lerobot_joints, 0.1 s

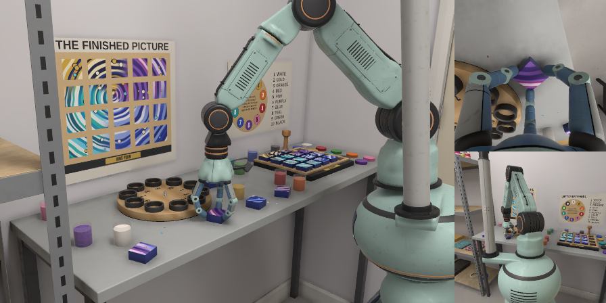R joints -35 33 108 -7 34 -69, 372 280 875, -1 0 -100, -35 94 0, 48, tips 0 -31 146, 28 16 146, -29 16 146. Torso joints 279. Base. Camera -167 1119 1297, 50 -83 -25, -85 -52 2
{"j1.pos": -35.4, "j2.pos": 32.5, "j3.pos": 107.6, "j4.pos": -7.3, "j5.pos": 34.3, "j6.pos": -69.3, "grip.pos": 34, "thumb_x.pos": 0.0, "thumb_y.pos": -31.3, "thumb_z.pos": 146.2, "index_x.pos": 28.5, "index_y.pos": 15.9, "index_z.pos": 146.1, "middle_x.pos": -28.6, "middle_y.pos": 16.1, "middle_z.pos": 146.3, "t1.pos": 279.2, "forward.pos": 0.0, "left.pos": 0.0, "turn_left.pos": 0.0}

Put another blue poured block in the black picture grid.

{"j1.pos": -35.4, "j2.pos": 30.9, "j3.pos": 107.6, "j4.pos": -7.0, "j5.pos": 35.9, "j6.pos": -69.3, "grip.pos": 24, "thumb_x.pos": 0.0, "thumb_y.pos": -28.2, "thumb_z.pos": 145.2, "index_x.pos": 21.9, "index_y.pos": 13.2, "index_z.pos": 144.4, "middle_x.pos": -21.9, "middle_y.pos": 13.2, "middle_z.pos": 144.6, "t1.pos": 279.2, "forward.pos": 0.0, "left.pos": 0.0, "turn_left.pos": 0.0}
